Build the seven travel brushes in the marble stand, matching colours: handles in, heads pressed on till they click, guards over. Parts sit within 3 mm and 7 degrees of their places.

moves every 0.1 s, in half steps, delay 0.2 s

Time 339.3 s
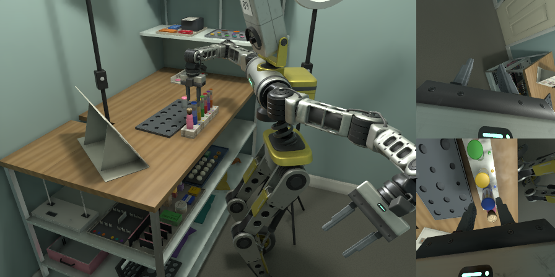C530 R481660632500600500592500462048e526615688 L565632374429570490450459576050e608608450

R477516595
R474524599
R473526601
R475526601
R475526601
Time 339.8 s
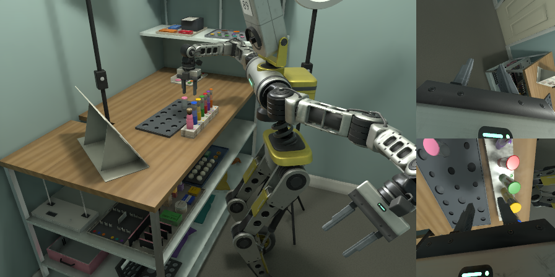C530 R474664657500600500592500462048e538614691 L565632374429570490450459576050e608608450

R474526599
R474526599
R478528589
R482532572
R488536546
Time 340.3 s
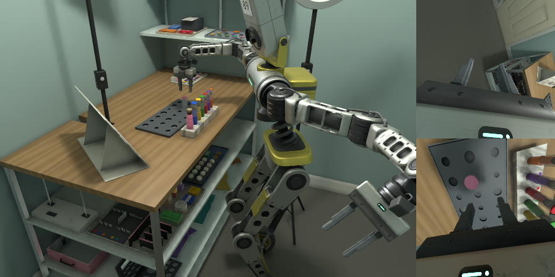C530 R467671684500600499592500462048e539615692 L565632374429570490450459576050e608608450

R492538519
R497528503
R500512500
hold
R500500500
